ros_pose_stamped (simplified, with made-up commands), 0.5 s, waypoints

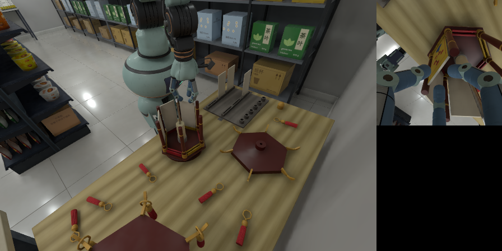R 306 -179 196, -3 0 -100, 25 -97 -1, 28, tips 0 -22 147, 19 11 147, -19 11 147. Base. Camera 649 -595 562, -47 55 -69, 81 58 -8
pose: {position: {x: 0.3064, y: -0.1795, z: 0.1957}, orientation: {x: -0.992, y: -0.125, z: 0.016, w: 0.002}}
gripper: {position: 0.0275}
thumb: {thumb_x: 0.0000, thumb_y: -0.0217, thumb_z: 0.1467}
index: {index_x: 0.0188, index_y: 0.0110, index_z: 0.1467}
middle: {middle_x: -0.0189, middle_y: 0.0109, middle_z: 0.1467}
base: {forward: 0.0000, left: 0.0000, turn_left: 0.000}

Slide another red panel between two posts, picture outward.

pose: {position: {x: 0.3024, y: -0.0218, z: 0.1932}, orientation: {x: -0.910, y: -0.415, z: 0.008, w: 0.002}}
gripper: {position: 0.0274}
thumb: {thumb_x: 0.0000, thumb_y: -0.0221, thumb_z: 0.1466}
index: {index_x: 0.0189, index_y: 0.0111, index_z: 0.1466}
middle: {middle_x: -0.0186, middle_y: 0.0113, middle_z: 0.1467}
base: {forward: 0.0002, left: 0.0000, turn_left: 0.000}
